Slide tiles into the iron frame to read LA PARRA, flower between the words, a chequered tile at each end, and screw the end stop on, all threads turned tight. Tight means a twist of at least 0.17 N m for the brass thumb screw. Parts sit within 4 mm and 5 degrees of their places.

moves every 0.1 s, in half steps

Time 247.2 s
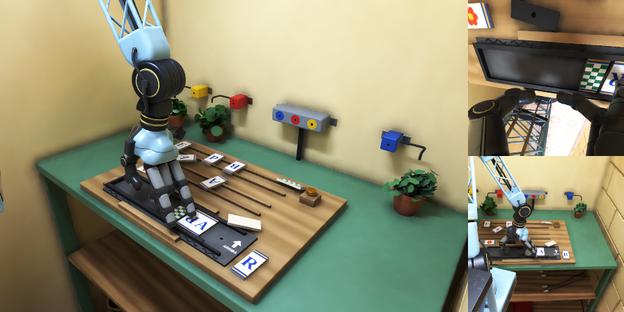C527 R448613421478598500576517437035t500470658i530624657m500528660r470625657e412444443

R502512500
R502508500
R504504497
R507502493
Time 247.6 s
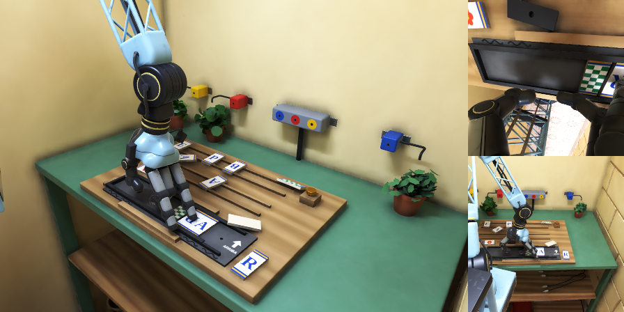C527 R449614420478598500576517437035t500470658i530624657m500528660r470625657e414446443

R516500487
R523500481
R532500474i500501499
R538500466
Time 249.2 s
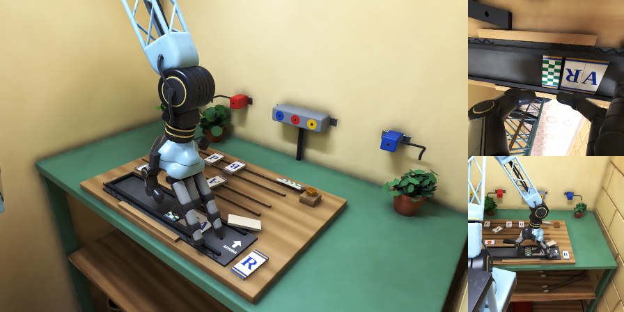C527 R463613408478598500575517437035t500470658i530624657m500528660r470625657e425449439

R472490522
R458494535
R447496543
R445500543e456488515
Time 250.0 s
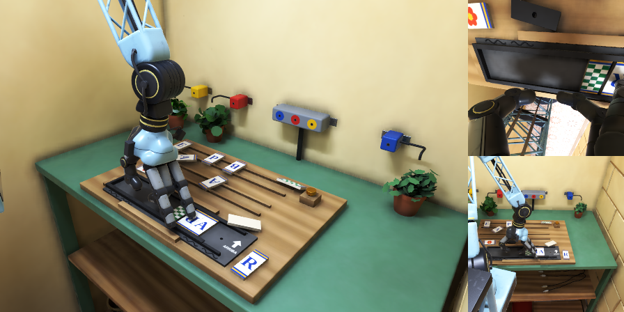C527 R448613421478598500575517437035t500470658i530624657m500528660r470625657e412445443

R496512503
R500510500
R502508500
R500506500
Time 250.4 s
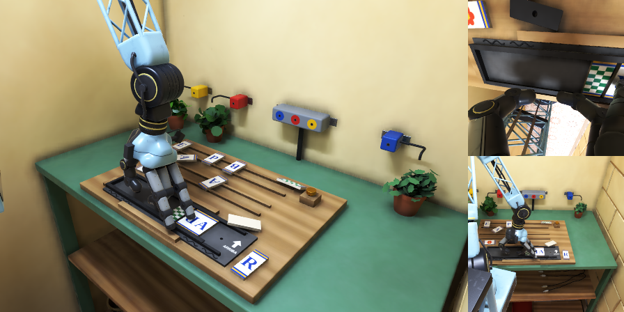C527 R447615421479598500576516437035t500470658i530625656m500528660r470625657e413446444

hold
hold
hold
R506502497
R509502492
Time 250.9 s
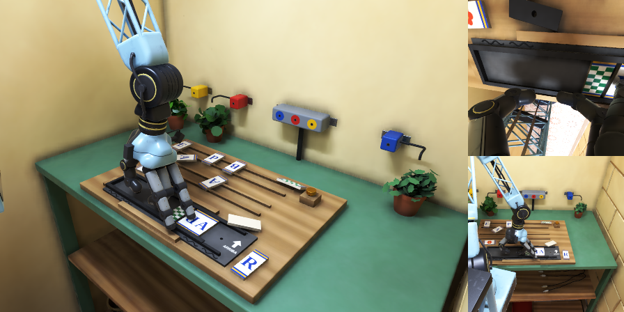C527 R448615421480598500576516436035t500470658i530625656m500528660r470625657e413446444

R517502484
R524502479
R533502471
R540502466
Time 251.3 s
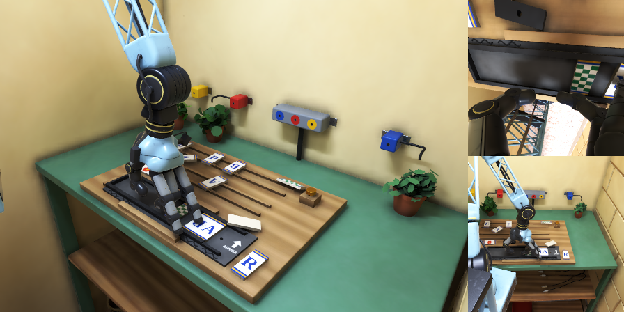C527 R453615417479598500576516437035t500470658i530625656m500528660r470625657e417447443

R544502463i500498501e542518494
R544502463e540520494
R537502468e536518495
R532502474i500500501
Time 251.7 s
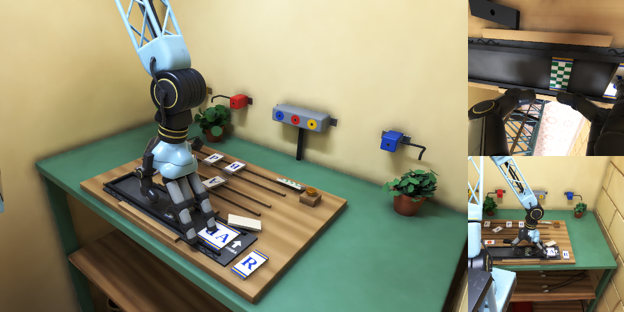C527 R461615410479598500576516437035t500470658i530624656m500528660r470625657e423449441

R521502482i500501500
R512504489i500498502
R505502495i500499501
Ri500498501
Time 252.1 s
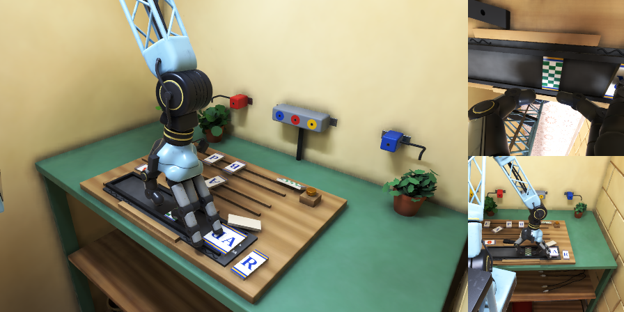C527 R463615408479598500576516437035t500470658i530626656m500528660r470625657e425450441

Ri500497502
Ri500497503
Ri500496504
R496502501
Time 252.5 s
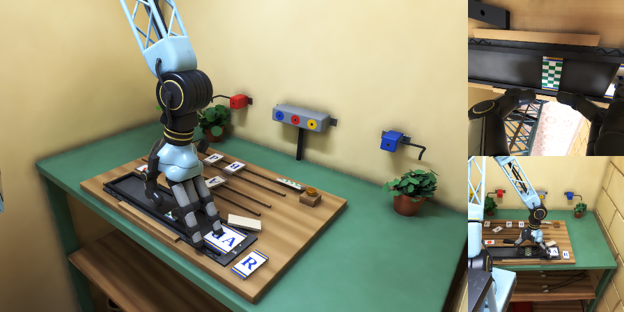C527 R463615408479598500576516437035t500470658i530625656m500528660r470625657e425450441

R494502503
R488502511
R481502516
R473502519i500495504
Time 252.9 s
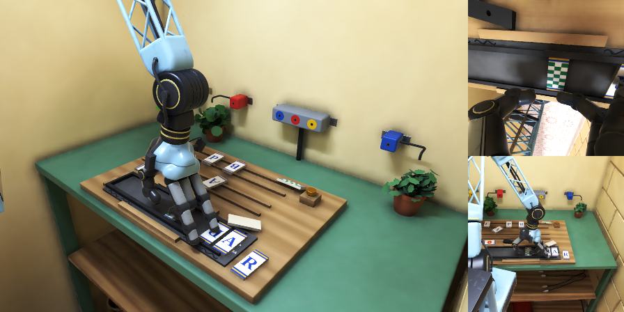C527 R461615411479598500576516436035t500470658i530626656m500528660r470625657e424449441

R470502522
R472502522
R475502519i500495505
R482502514i500494505
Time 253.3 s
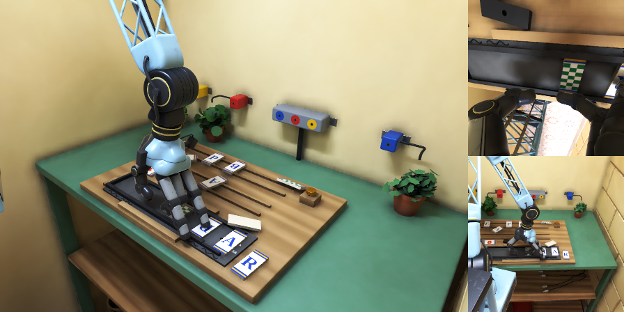C527 R456615415479598500576516436035t500470658i530626655m500528660r470625657e420448442

R489500508i500494505
R495496505i500494505
R496490503
R498486500i500495504
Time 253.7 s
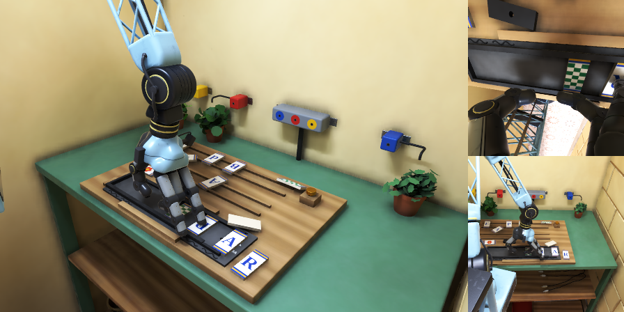C527 R455614416479598500576516437035t500470658i530622659m500528660r470625657e418447442

R504484497
R513484491i500503498
R525482483500500498500i500505496
R547486470501500494500e512500489
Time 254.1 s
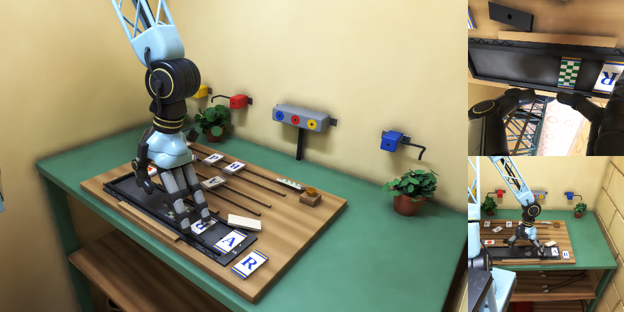C527 R458610413480598500576516437035t500470658i530624658m500528660r470625657e417445440

R569490458500502490500
R591496444500502488500i500503497
R606498437499500486500
R611502432499500484500
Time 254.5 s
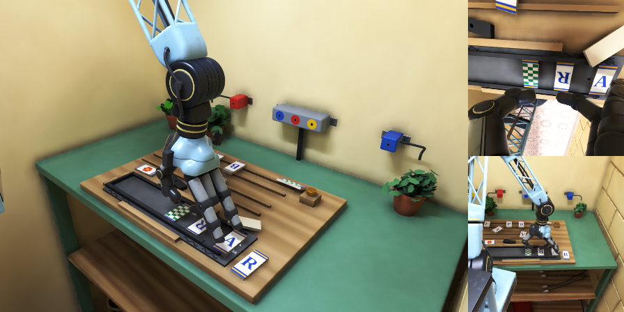C527 R477610402488599501576510436035t500470658i530622660m500528660r470625657e426447436

R609504432499502482500e559520470
R598512440501502484500e560524472
R584522449499500486500
R560526464500500490500i500504496
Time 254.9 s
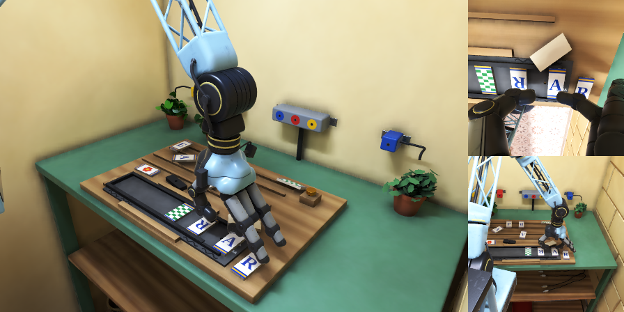C527 R496613390497600500577502436035t500470658i530622660m500528660r470625657e438452430

R539522478498500492500
R517512491
Ri500503497
hold
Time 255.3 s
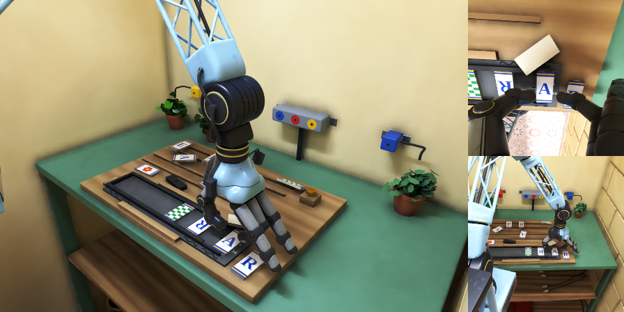C527 R500615388499600500577500436035t500470658i530621660m500528660r470625657e443455428

hold
R500508500
R500516500i500503497
R500522500
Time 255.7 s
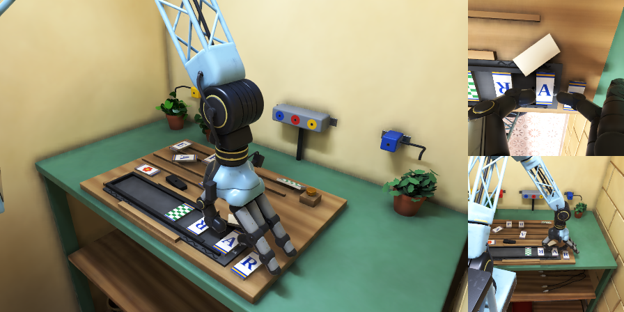C527 R500617388500600500577500436035t500470658i530620661m500528660r470625657e444455428

R498522500502502500500t500502500i500504496m500499500
R498518500t500501500i500504496m500498500
R500512500t500503499i500501499m500495499r500495505
R502504500500500498500t500499500i500505496m500500501r500501500
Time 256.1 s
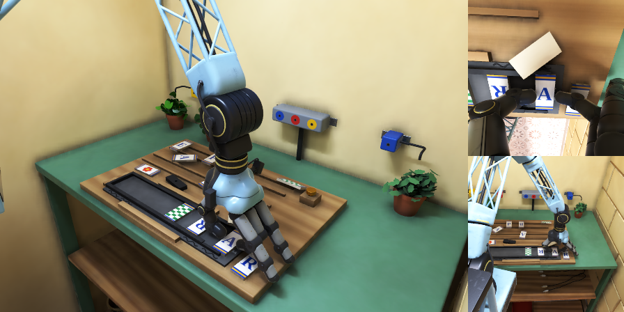C527 R500620388500600500576500435030t500472658i530619662m500526659r470623659e446457427

R500502500t500502499i500504496m500498499r500499501
Rt500500501i500505496m500501500r500502498
Rt500501500i500504496m500499500
Rt500504500m500496501
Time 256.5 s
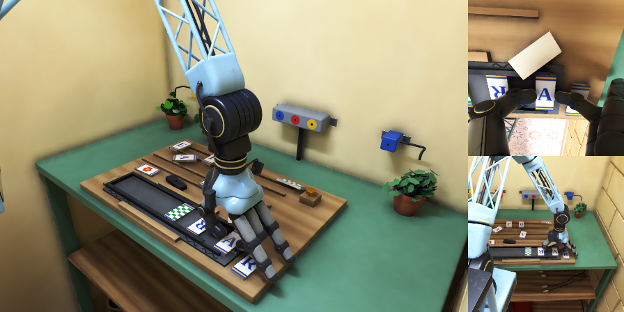C527 R500621388500600500576500435030t500472658i530621660m500525660r470622659e446457427

Rt500505500
Rm500495500
Rt500500499i500504496m500498499r500502498
Rt500502498i500501499m500495497r500499501
Ri500497502r500495504
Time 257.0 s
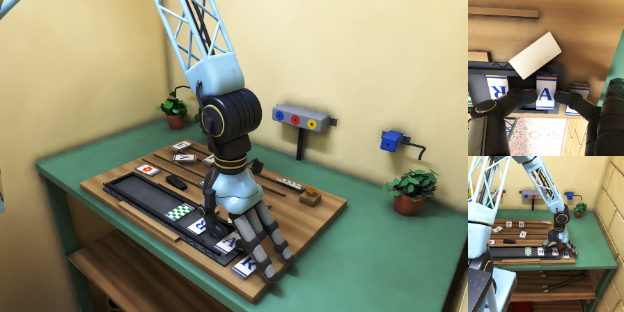C527 R500620388500600500576500435027t500473658i530619662m500524660r470621660e446457427

Rt500503498i500495504m500494497r500493505
Ri500496503m500494498r500493505
Ri500499501r500492506
Rr500492505
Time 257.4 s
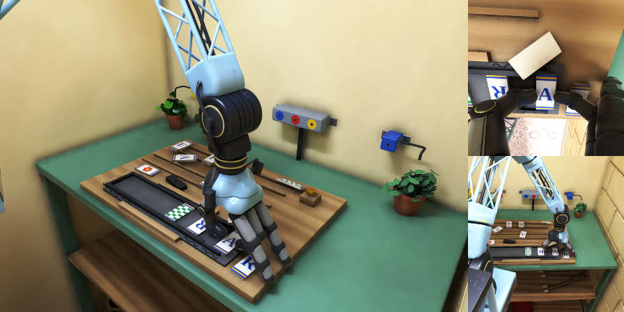C527 R500620388500600500576500435027t500473658i530611668m500523660r470613666e446457427

R500498500
R500496500t500503499m500496498
R500494500i500501499r500497502
R500488500i500502498r500499500
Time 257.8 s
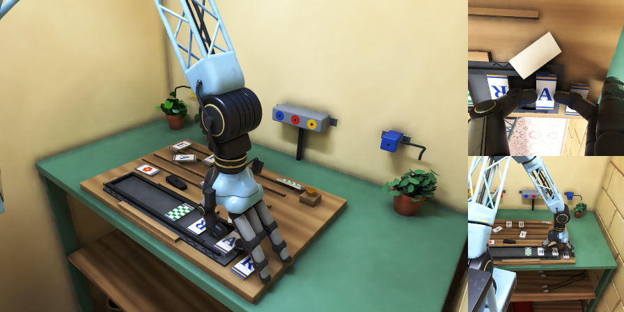C527 R500620388500600500576500435027t500473658i530612668m500523660r470606670e446457427

R502482502t500502499i500503498m500497499r500501499
R511480504i500505496r500503498
R524482508r500504498
R549488513i500505496r500504498e505518524
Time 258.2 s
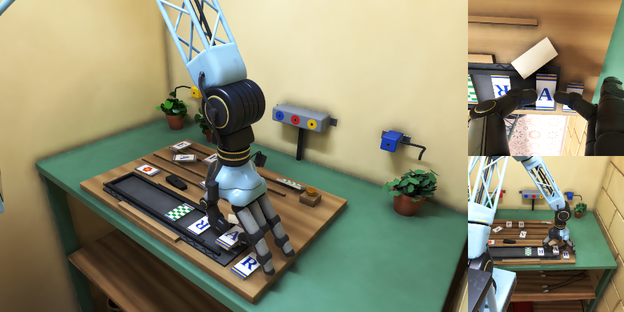C527 R503616389501600500576500435027t500473658i530611668m500523660r470609669e445457429

R571492521498500498500r500503498
R597496528
R608500532497498496500i500505496r500502499
R604504531497498496500i500505496
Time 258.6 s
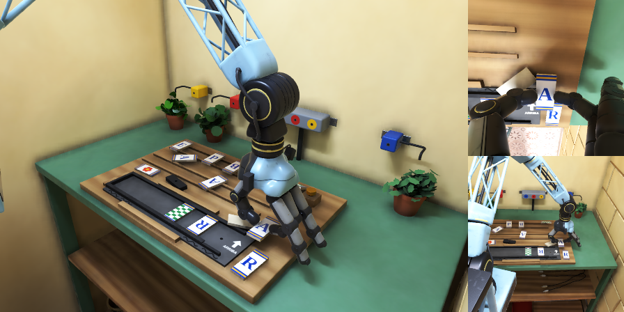C527 R520615393501600499576498435027t500473658i530613667m500523660r470611667e449464433

R587508528497500496500e529550521
R561512519e523540514
R539514511e518528507
R519510502
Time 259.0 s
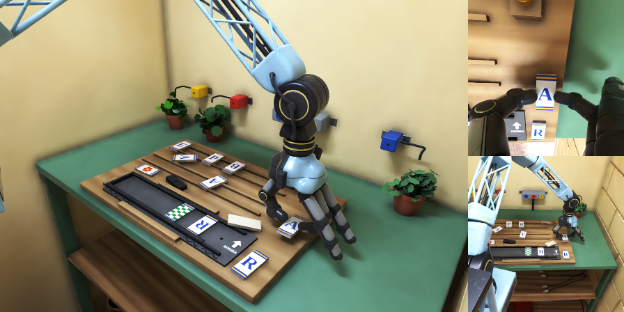C527 R534617397502600497576497435027t500473658i530614666m500523660r470612667e454473436

hold
hold
R498500500500500498500
hold
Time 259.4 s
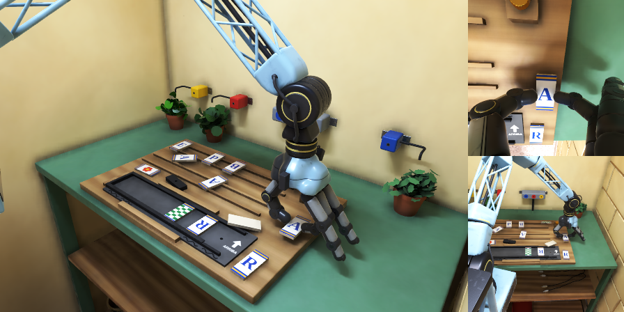C527 R535618397503600497576496435027t500473658i530614666m500523660r470612667e454473436

hold
R498508500
R498516500
R498518500
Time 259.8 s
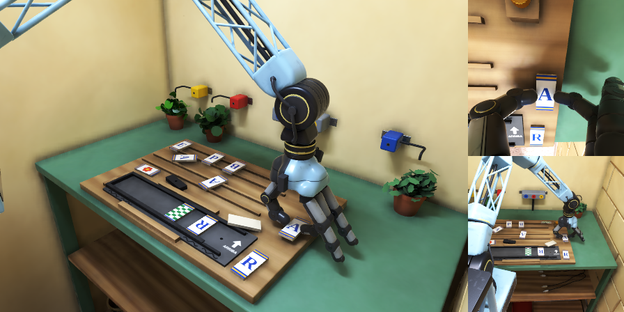C527 R535620398503600497576496435027t500473658i530614666m500523660r470612667e455474436

R500514500m500498499
R500508500t500501500i500501499m500499500
Rt500499500i500501500m500501500
hold
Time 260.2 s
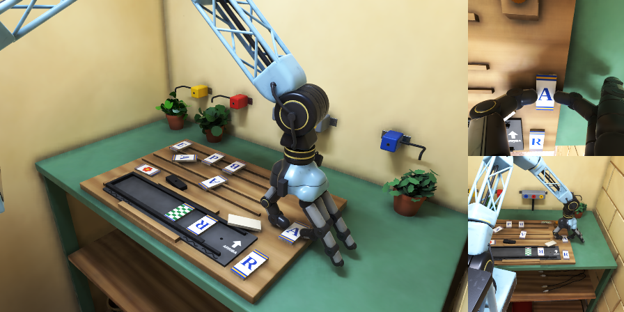C527 R535622398503600497576496435027t500473658i530613667m500523660r470612667e456475436

R498496500t500498500i500501499m500502500
R498490500t500496500i500506496m500505500r500505496
R500486500i500508494r500509493
Ri500508493r500509492
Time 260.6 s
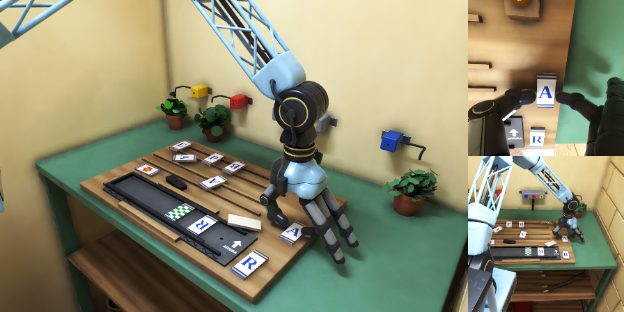C527 R534620398503600497576496435034t500470658i530618663m500528660r470617664e455474436

Ri500506495r500507494
Ri500504496
Rr500503498
R500498500t500501500m500499500
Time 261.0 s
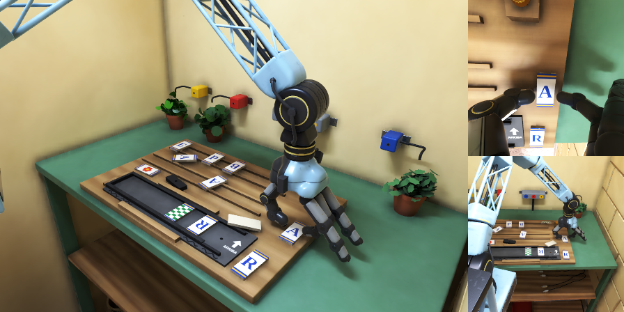C527 R534620398503600497576496435036t500469658i530622660m500529660r470624657e455474436

R498492500i500505496
R492486500i500505496
R476474501
R460466502
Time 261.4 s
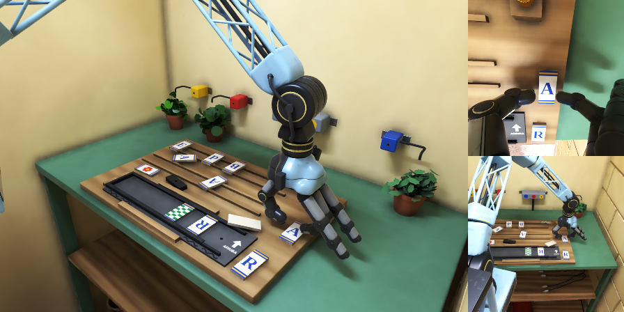C527 R532617398503600497576496435035t500470658i530624658m500528660r470625657e453471436

R433468503e454452503
R411478503e448448504
R393490506502500502500e445446500
R385496506
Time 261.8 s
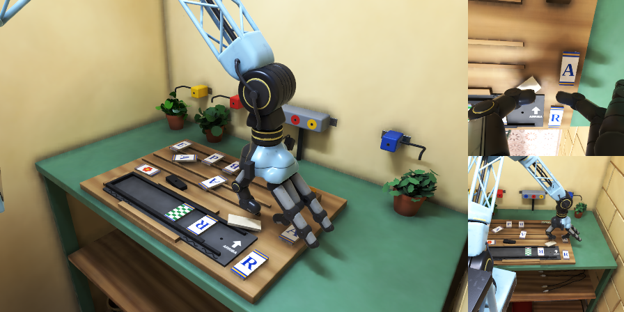C527 R516612399504600498576496435035t500470658i530625657m500528660r470625657e442460436

R381500505501500504500
R385500506
R399504505
R419508503
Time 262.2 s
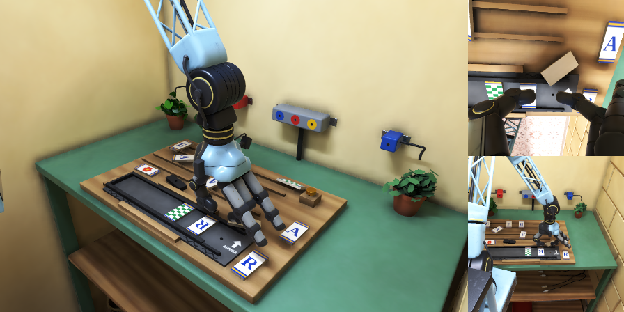C527 R492613400503600499576497435035t500470658i530625657m500528660r470625657e432450434

R444512503
R465512501e496498501
R484508501e501504504
Re501504504
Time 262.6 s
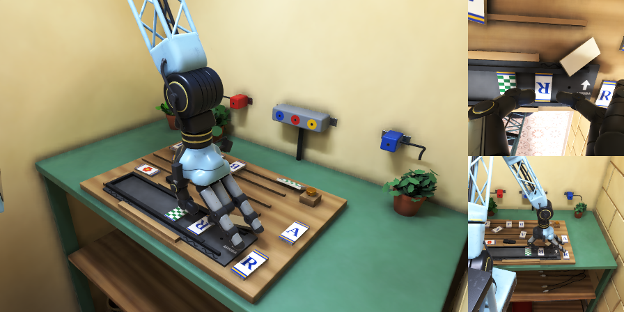C527 R484615401502600498576497435035t500470658i530625657m500528660r470625657e430448433

hold
R500500500
R500502500
R500510500
R500518500500500502500
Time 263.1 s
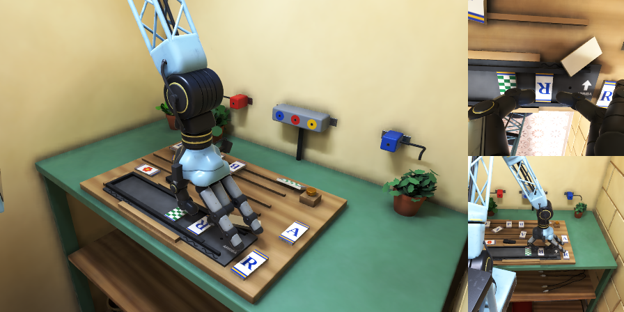C527 R484615401502600498576497435035t500470658i530625657m500528660r470625657e431448433

R500522500
R500520500
R500516500
R502512500
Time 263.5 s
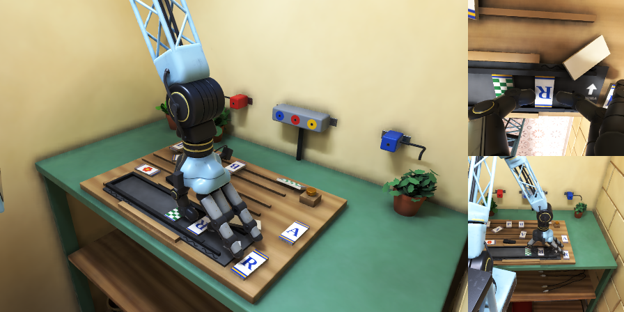C527 R484620401501600498576498435035t500470658i530625657m500528660r470625657e434451433

R504506497
R509502494
R516500487
R525500481
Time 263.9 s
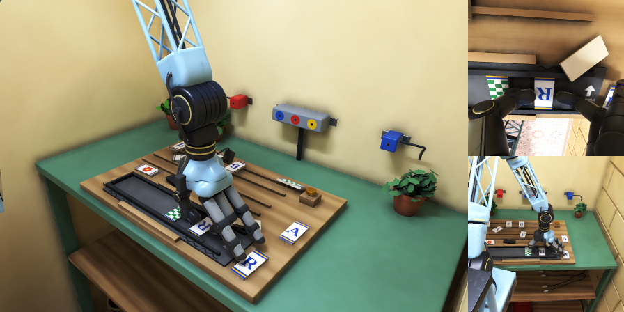C527 R486620400501600499576498435035t500470658i530625657m500528660r470625657e436452432

R534500473502500500500
R538500466502500502500e530516488
R543500461
R544500465
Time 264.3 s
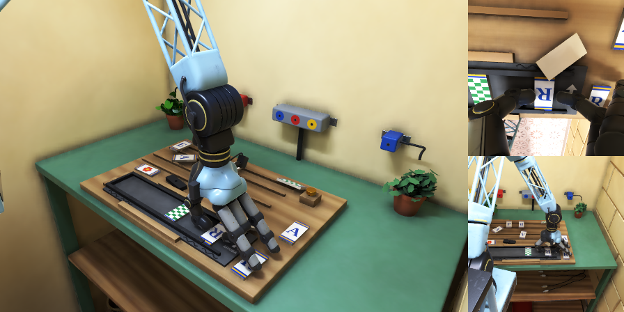C527 R493620393500600500576500435035t500470658i530625657m500528660r470625657e442455430

R539500470
R528500476
R519500484500500500500
R510500490t500501500m500498500
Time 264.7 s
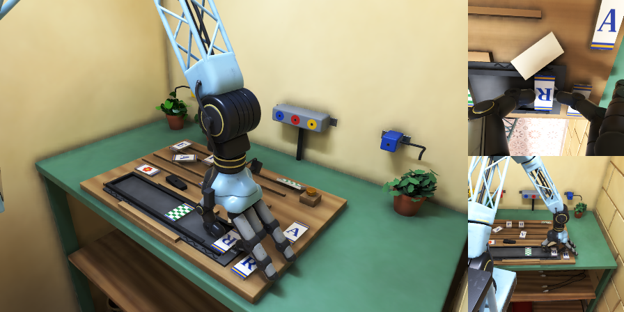C527 R499620388500600500576500435035t500470658i530625657m500528660r470625657e446457428

R504500497i500499501m500497499
R498500502t500503499i500495504m500495498r500496503
Ri500492506r500493506
R498500500t500503499i500493506m500496499r500493506
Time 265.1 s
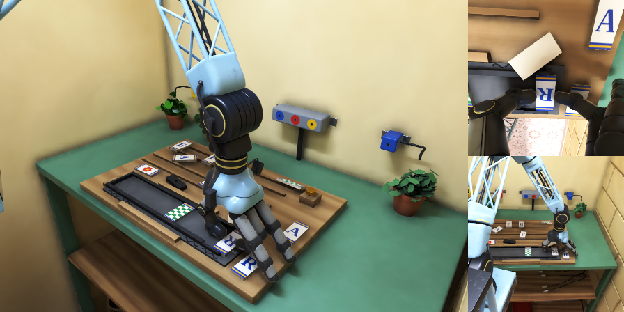C527 R500621388500600500576500435028t500472657i530620661m500523659r470621660e446457428

Rt500502500i500505496m500499501r500504496
Rt500499500i500506495m500500501r500505495
Rt500501499i500501499m500497499r500502498
Rt500503499i500495504m500495498r500492506
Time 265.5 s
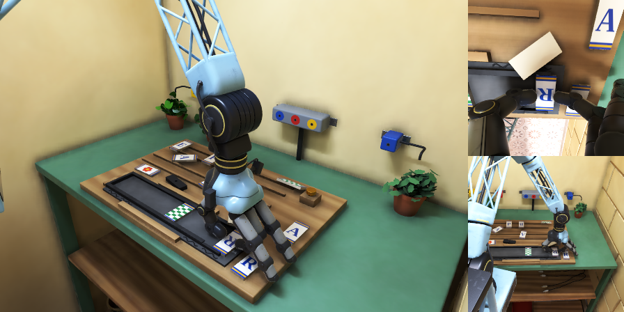C527 R500621388500600500576500435027t500472657i530622659m500523660r470622659e446457427

Ri500492506r500492506
Ri500492506r500492506
Ri500492506r500492505
Ri500492505r500492505
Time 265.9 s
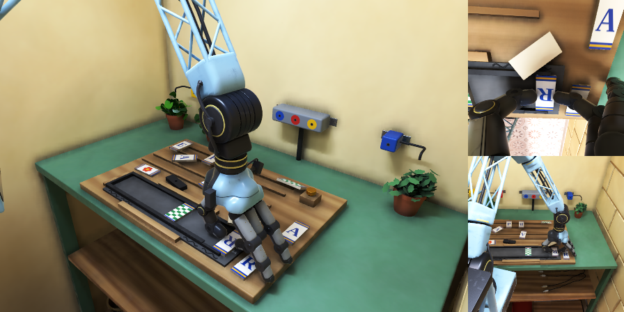C527 R500621388500600500576500435027t500472657i530613666m500523659r470612666e446457427

Ri500492505r500492505
Ri500493504r500494504
Ri500493504r500494503
Rr500495503
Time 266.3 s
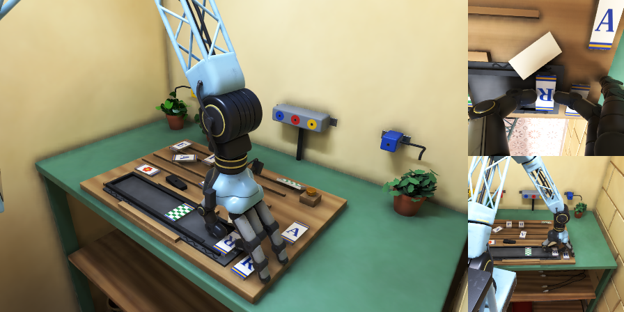C527 R500620388500600500576499435027t500472658i530605671m500523659r470605671e446457428

R500498500i500497502m500496499r500497502
R498494500t500502499i500499500m500497499r500501500
R498488500502500502500i500502499r500502499
R500484502i500504497r500504498
